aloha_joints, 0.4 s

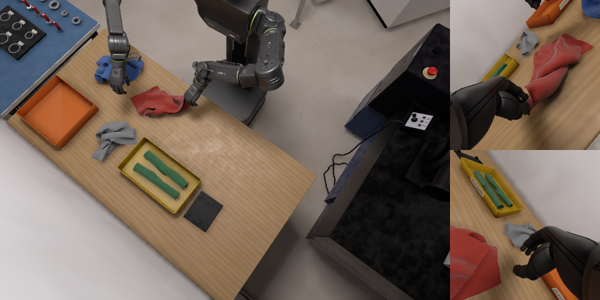R joints 112 50 -113 98 -99 51 -141, 597 -208 971, 0 1 -100, 97 25 0, 28, tips 13 19 105, 18 59 105, 3 60 105, -10 60 102, -23 62 92. L joints 115 29 -124 126 53 -57 96, 461 47 896, 0 0 -100, -97 26 0, 0, tips 13 -44 101, 19 -50 107, 4 -38 102, -11 -39 102, -23 -40 92. Torso joints 650. Base. Camera 877 506 2095, -24 -16 -96, -55 84 0
[2.007, 0.514, -2.164, 2.193, 0.934, -0.994, 1.675, 0.00, 0.013, -0.044, 0.101, 0.019, -0.050, 0.107, 0.004, -0.038, 0.102, -0.011, -0.039, 0.102, -0.023, -0.040, 0.092, 1.957, 0.872, -1.976, 1.711, -1.731, 0.889, -2.461, 0.35, 0.013, 0.019, 0.105, 0.018, 0.059, 0.105, 0.003, 0.060, 0.105, -0.010, 0.060, 0.102, -0.023, 0.062, 0.092, 0.650, 0.000, 0.000, 0.000]

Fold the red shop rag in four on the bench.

[2.050, 0.681, -2.205, 2.210, 0.960, -0.935, 1.518, 0.00, 0.018, -0.070, 0.083, 0.016, -0.023, 0.094, 0.004, -0.035, 0.100, -0.011, -0.039, 0.102, -0.023, -0.040, 0.092, 1.958, 0.871, -1.976, 1.710, -1.731, 0.889, -2.461, 0.35, 0.013, 0.019, 0.104, 0.018, 0.059, 0.105, 0.003, 0.060, 0.105, -0.010, 0.060, 0.102, -0.023, 0.062, 0.092, 0.650, 0.000, 0.000, 0.000]
